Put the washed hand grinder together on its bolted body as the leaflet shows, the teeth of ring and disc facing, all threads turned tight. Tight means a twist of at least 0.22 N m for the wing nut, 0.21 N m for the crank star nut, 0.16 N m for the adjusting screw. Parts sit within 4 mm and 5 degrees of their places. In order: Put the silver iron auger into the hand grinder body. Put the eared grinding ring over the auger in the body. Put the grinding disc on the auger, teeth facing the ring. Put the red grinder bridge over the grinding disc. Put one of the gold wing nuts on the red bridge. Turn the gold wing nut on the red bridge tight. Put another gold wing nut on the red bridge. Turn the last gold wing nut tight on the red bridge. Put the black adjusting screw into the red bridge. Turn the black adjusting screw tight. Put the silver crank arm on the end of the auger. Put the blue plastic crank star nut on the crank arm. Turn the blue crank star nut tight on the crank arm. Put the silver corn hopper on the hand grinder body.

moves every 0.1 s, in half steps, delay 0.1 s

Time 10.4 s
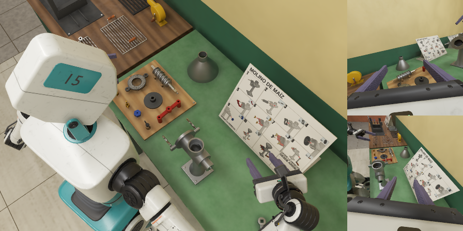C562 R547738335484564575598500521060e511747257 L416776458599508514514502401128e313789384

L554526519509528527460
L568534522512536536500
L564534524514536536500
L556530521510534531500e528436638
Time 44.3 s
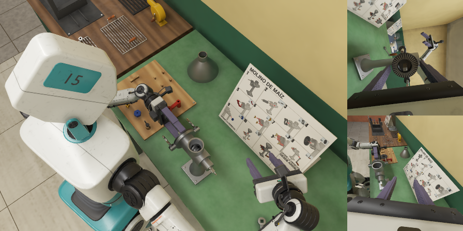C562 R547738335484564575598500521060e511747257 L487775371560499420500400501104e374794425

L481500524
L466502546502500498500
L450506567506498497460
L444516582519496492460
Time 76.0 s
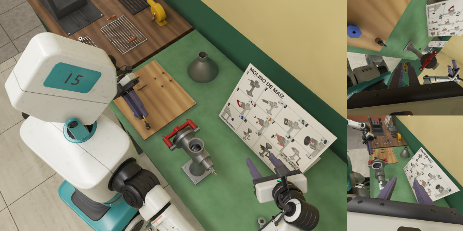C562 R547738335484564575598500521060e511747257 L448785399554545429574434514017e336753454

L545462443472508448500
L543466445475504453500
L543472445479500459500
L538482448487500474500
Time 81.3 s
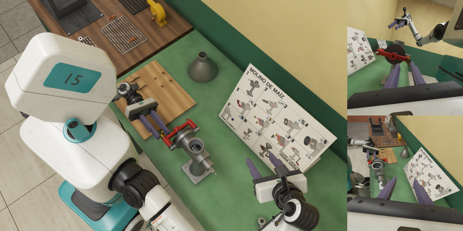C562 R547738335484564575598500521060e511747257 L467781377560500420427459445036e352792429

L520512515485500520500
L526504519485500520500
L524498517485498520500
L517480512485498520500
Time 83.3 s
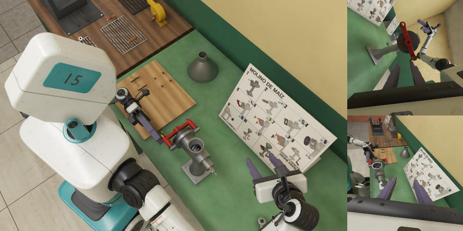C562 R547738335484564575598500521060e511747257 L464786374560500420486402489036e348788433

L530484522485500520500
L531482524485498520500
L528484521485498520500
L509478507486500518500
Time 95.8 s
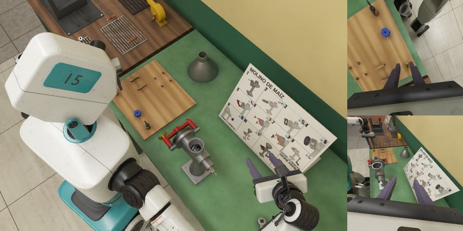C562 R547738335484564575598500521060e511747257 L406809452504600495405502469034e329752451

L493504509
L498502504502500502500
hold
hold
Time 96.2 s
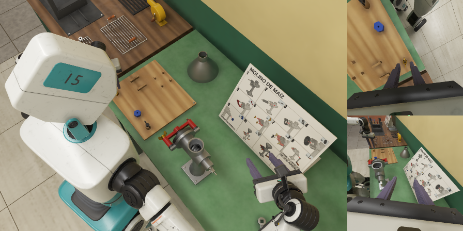C562 R547738335484564575598500521060e511747257 L404810455500600500404500473034e330752451

hold
hold
L500522500500498498500
L502544500500496498500
L500548500500496500500
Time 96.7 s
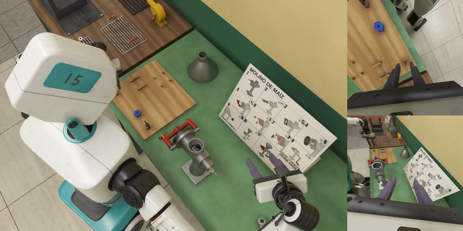C562 R547738335484564575598500521060e511747257 L404812455500600500404500472034e329753451

L500538500
L500526500
L500516500
L500508500
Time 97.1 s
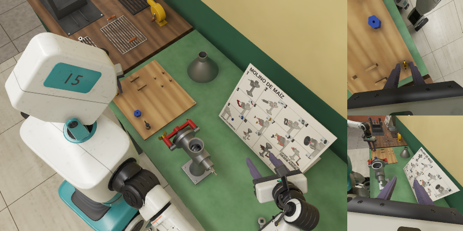C562 R547738335484564575598500521060e511747257 L404821455500600500404500470034e329755450

hold
hold
L500500498500500500466
hold
L500500500
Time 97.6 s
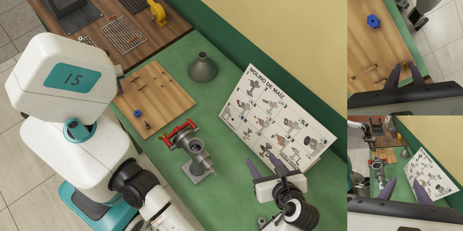C562 R547738335484564575598500521060e511747257 L404822455500600500404500470034e329756450

hold
hold
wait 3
L500480500
L502456498500498498500
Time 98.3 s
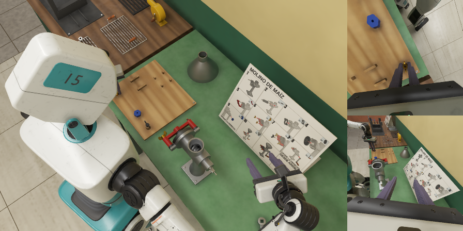C562 R547738335484564575598500521060e511747257 L404822455500600500404500470017e329756450

L507432495498494498500
L515418490493486495500
L537426474481468490500
L559444459469450486500
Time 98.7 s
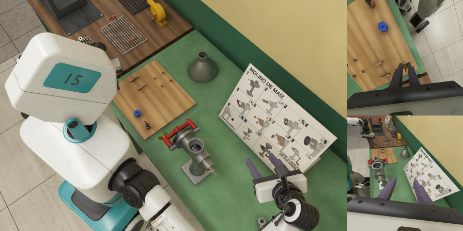C562 R547738335484564575598500521060e511747257 L406808454503600498406502465017e330752451

L577460447457434485500
L590468438447424486500
L594472435441422491500
L594470435436424496500
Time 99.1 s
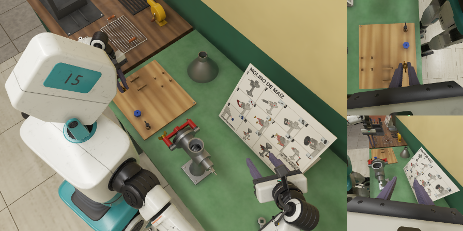C562 R547738335484564575598500521060e511747257 L422798443519594473432493427017e337756453

L594470437431428502500
L594468437427434507500
L594468437424440513500
L592466438421444517500
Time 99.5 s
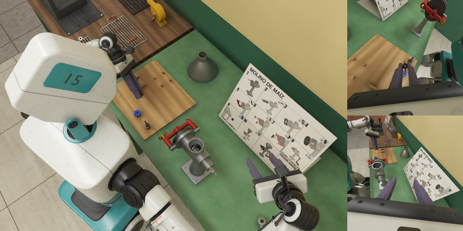C562 R547738335484564575598500521060e511747257 L442791429540574445478450416017e345764452

L590464440417450522500
L589464442414458526500
L589464442412466528500
L589464442412474530500
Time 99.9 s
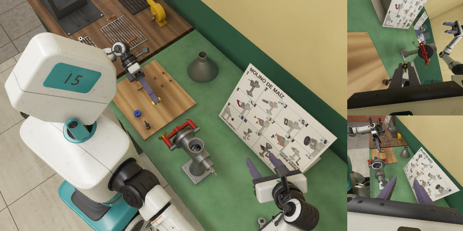C562 R547738335484564575598500521060e511747257 L462784415554541426515409461017e355774448

L583466443418482528500
L577472445430490526500
L560482449456496517500
L544492455481498508500
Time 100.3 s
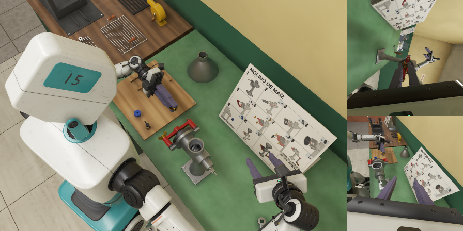C562 R547738335484564575598500521060e511747257 L480776403560505420537410522017e368783440

L528498467
L519500476
L512500483500500500500
L507500491
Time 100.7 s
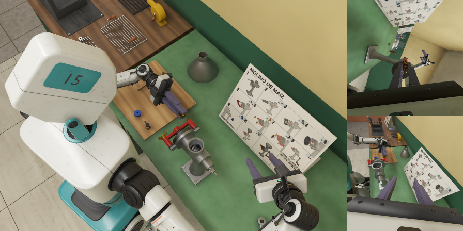C562 R547738335484564575598500521060e511747257 L488775395560501420540413530017e374785437

L502500496
hold
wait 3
L500500498
L502500496498498498500
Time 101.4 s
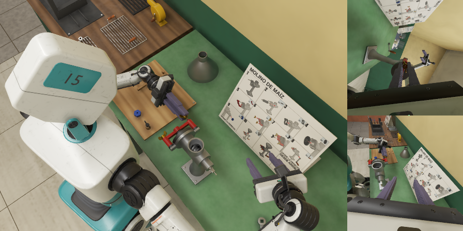C562 R547738335484564575598500521060e511747257 L489775394560501420540414530017e374785437

L505500493
L505500493
L505502491
L507500493
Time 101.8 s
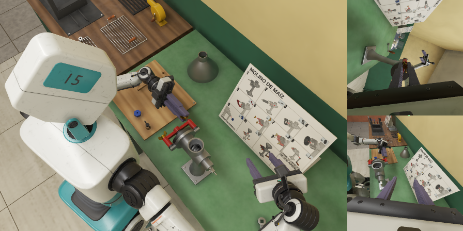C562 R547738335484564575598500521060e511747257 L489775393561499421539413531017e375786436

L507500491
L507500491
L505502495
L500502500
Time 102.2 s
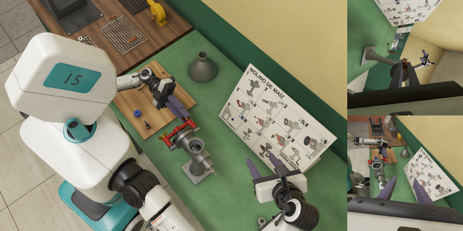C562 R547738335484564575598500521060e511747257 L491775391561499421539413531017e376786436

hold
hold
hold
hold
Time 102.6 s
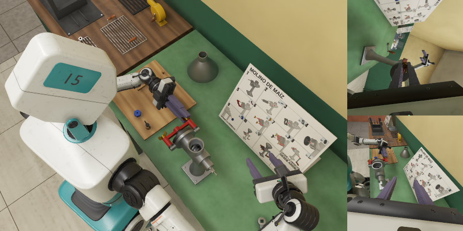C562 R547738335484564575598500521060e511747257 L491775391561499421539413531017e376786436

hold
L500502500531500461500
L500502500562500421500
L500502500572500406500
L500502498572500406500
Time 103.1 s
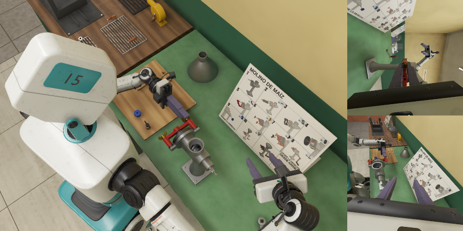C562 R547738335484564575598500521060e511747257 L491775391561499420503400503017e376788433

L498502498572500406500
L498502498572500406500
L498502498572500406500
L498504498567500413519
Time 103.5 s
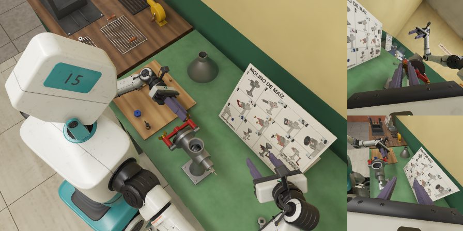C562 R547738335484564575598500521060e511747257 L491775391560499420440434455017e378791429

L498504498543500445500
hold
hold
L500502500
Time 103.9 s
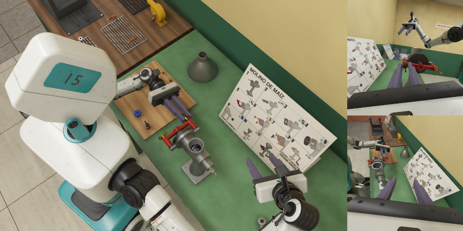C562 R547738335484564575598500521060e511747257 L490776391560500420423470443032e379792426

hold
hold
hold
L499502512
L497506522
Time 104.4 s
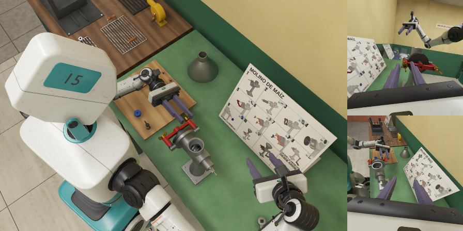C562 R547738335484564575598500521060e511747257 L490775391560500420424470443036e379792426

L498514518495500507500
L499526506488500517500
L498536498485500520500
L498540496483500520500
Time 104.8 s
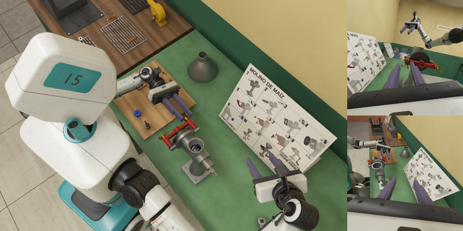C562 R547738335484564575598500521060e511747257 L490779394560500420426463444036e379792427

L507528505483500520500
L518512514485500520500
L526504519487500521500
L524498519485500520500
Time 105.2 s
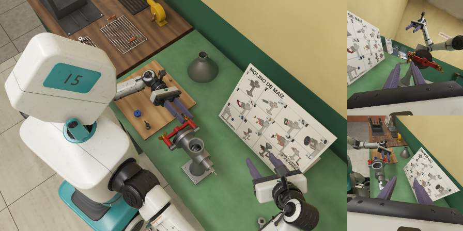C562 R547738335484564575598500521060e511747257 L492784395560499420432446450036e380792426

L517480512485500520500
L511464507485498520500e509490509
L511460509485498520500
L511464507483500520500
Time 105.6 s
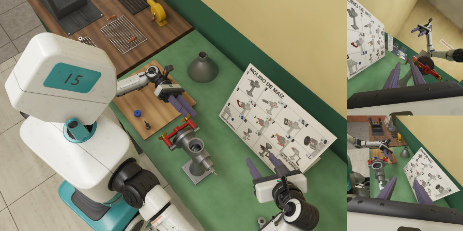C562 R547738335484564575598500521060e511747257 L495781398560500420442431457036e384789429

L497476496483500520500
L480484483484500518500
L470488478486500518500
L468496478485500520500
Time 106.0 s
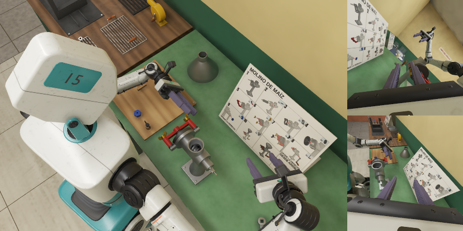C562 R547738335484564575598500521060e511747257 L495776397560500420454418465035e383788431

L470516478483500520500
L471534476484502518500
L469538474486502518500
L470534478485502520500
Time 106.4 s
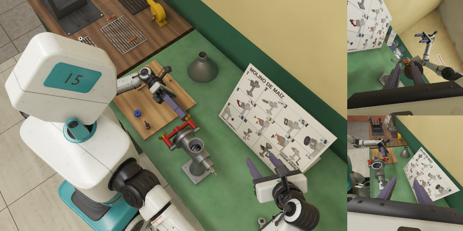C562 R547738335484564575598500521060e511747257 L489778393561500420467409475036e376791430

L489530493485502520500
L507530505485502520500
L517526510485500520500
L518518514485500520500
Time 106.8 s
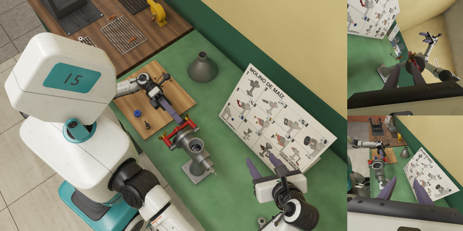C562 R547738335484564575598500521060e511747257 L486784391560500420481403486036e373792429

L522498517485500520500
L528484521485498520500
L531482524485498520500
L528484521485500520500
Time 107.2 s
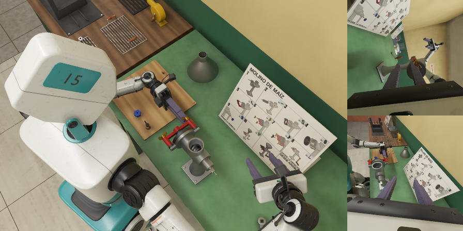C562 R547738335484564575598500521060e511747257 L490785394560500420496400497036e377790431

L511478507485500520500
L495470495485498520500
L485468488484498518500
L482470486484500518500
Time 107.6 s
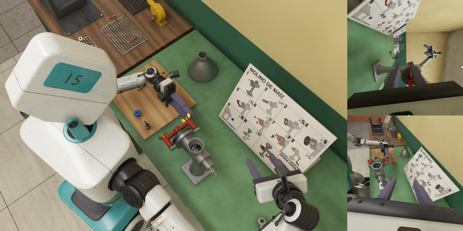C562 R547738335484564575598500521060e511747257 L493781396560501420512401508035e380787434

L470486478483500520500
L463498471486502518500
L471504476491502511500
hold
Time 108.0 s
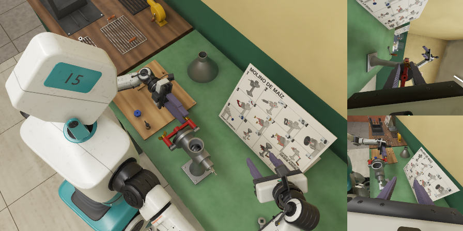C562 R547738335484564575598500521060e511747257 L488777392560500420526406520036e373787435

hold
hold
hold
L485498490495500507500e486506496
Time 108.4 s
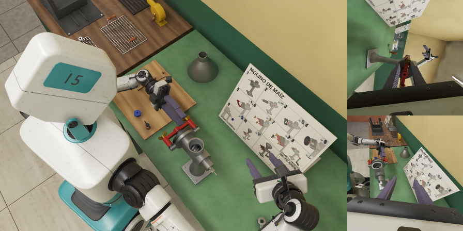C562 R547738335484564575598500521060e511747257 L486777390560500420528406521036e372787435

L472498481488500517500
L476510483485500520500
L489528491485502520500
L498532498485502520500
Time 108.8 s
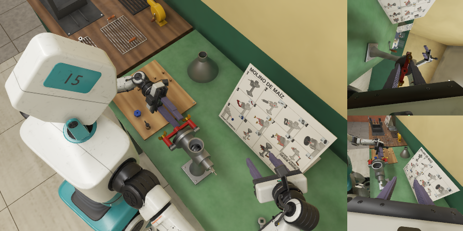C562 R547738335484564575598500521060e511747257 L482777388560500420536411528036e368788435

L504528502485500520500
L517518512485500520500
L530514522483500520500
L533514524485500520500
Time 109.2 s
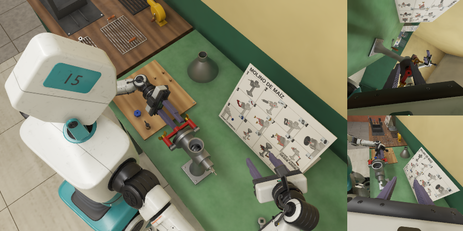C562 R546738335484564575598500521060e511747257 L483783388560500420549421537036e369789434

L528512521485500520500
L518492514485500520500
L511472507485500520500
L507462505485498520500
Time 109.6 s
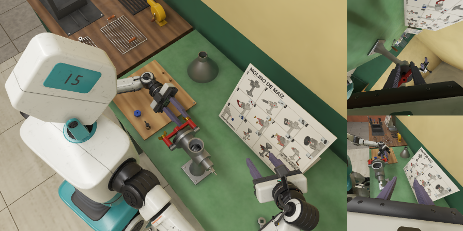C562 R547738335484564575598500521060e511747257 L489784392559500419561435545036e375787436

L502464500485498520500
L487464490483500520500
L472464479484500518500
L469462476484500518500
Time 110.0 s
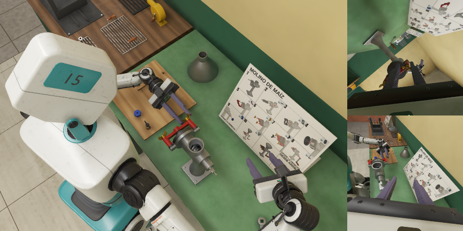C562 R547738335484564575598500521060e511747257 L489777392560501420570451552036e374783440

L472468479484502518500
L480488483486502518500
L480512483485502520500
L480522483485500520500
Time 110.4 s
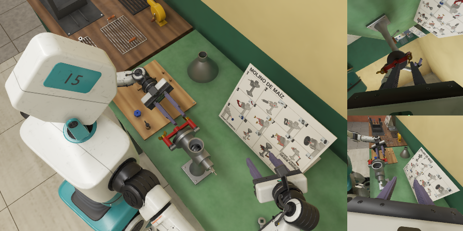C562 R547738335484564575598500521060e511747257 L483771388560500420576468557036e368781442

L483524488483500520500
L500530500483500520500
L515536512485502520500
L517540512485502520500
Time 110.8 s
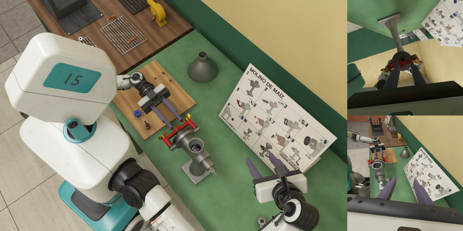C562 R547738335484564575598500521060e511747257 L481775386560499420579486560036e365782442

L515532512485500520500
L519510512485500520500
L524490517485500520500
L526480519485498520500
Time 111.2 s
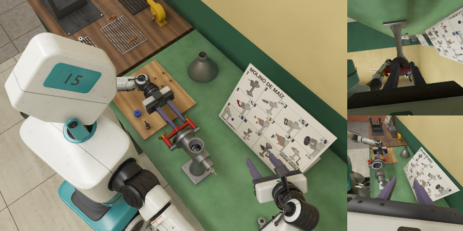C562 R546738335484564575598500521060e511747257 L484781388559499419580505559036e369782441

L522476517485498520500
L511462507486500518500
L500452500486500518500e500480516
L495454495e492484513
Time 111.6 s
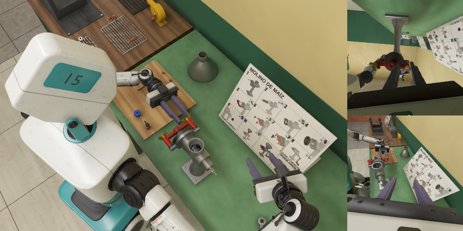C562 R547738335484564575598500521060e511747257 L488776391559500420578524557036e373778445

L493470495e493492507
L502502502500500500500
L513528508
L520534500
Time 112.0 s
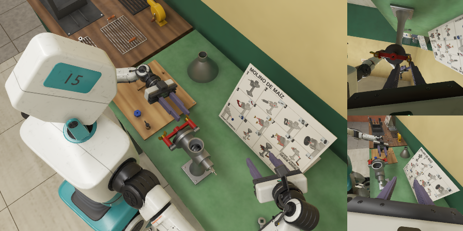C562 R547738335484564575598500521060e511747257 L488770391560500420577530557036e373775446

L517520490
L509508491
L502504496
hold
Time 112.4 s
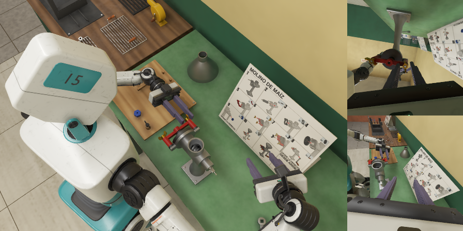C562 R547738335484564575598500521060e511747257 L491775390559500420577530557036e376777444

hold
L500500500500500500464
hold
hold
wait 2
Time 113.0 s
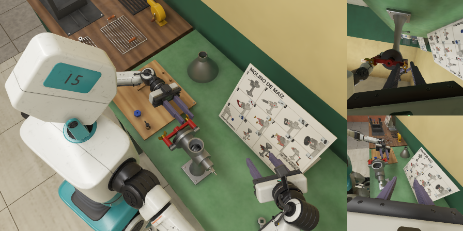C562 R547738335484564575598500521060e511747257 L491775390560500420577530557027e376778444

hold
L500498500502500496500
L500500500517500478500
L500500500533500458500
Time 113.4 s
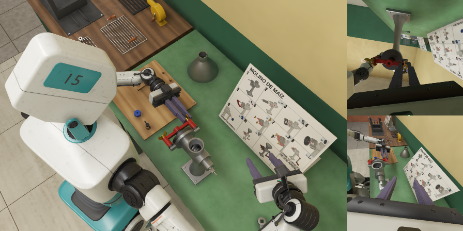C562 R547738335484564575598500521060e511747257 L491775390560500420577529557017e376778444

L500500500541500446500
L500500500541500444500
L500500500541500446500
L498500498541500446500
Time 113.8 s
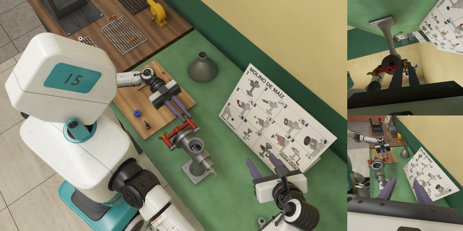C562 R547738335484564575598500521060e511747257 L491775390560500420579484559017e376780442

L498500498541500446500
L498500498541500446500
L498500498541500446500
L498500498541500446500
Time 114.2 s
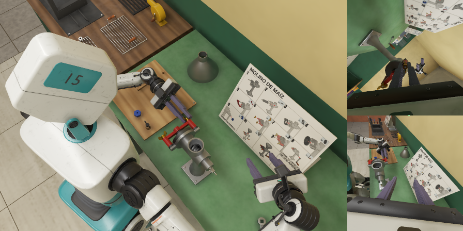C562 R547738335484564575598500521060e511747257 L491775390560501420563438546017e376783439

L498500498541502446500
L496502498541502444500
L496502498541500444500
L496502498543500447500e502516480
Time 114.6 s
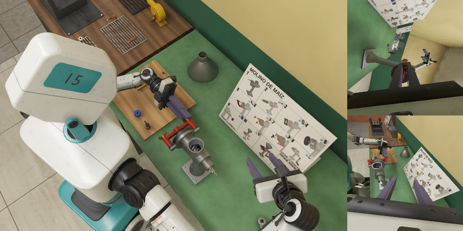C562 R547738335484564575598500521060e511747257 L492775390560501420531407522017e377786436

L498504498543502447500
L500504500543502447500
L500504500541500446500
L500504500543500445500
